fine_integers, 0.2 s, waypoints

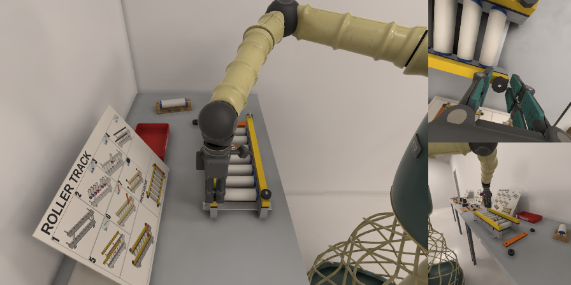R 624 131 108, 1 1 -100, -37 93 0, 37. Base. Camera 466 578 665, 26 -73 -63, -93 -36 2
62443,13081,10806,-5846,30749,68,3660,0,0,0

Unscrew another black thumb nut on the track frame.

62458,13075,10816,1026,31280,22,3663,9,0,4
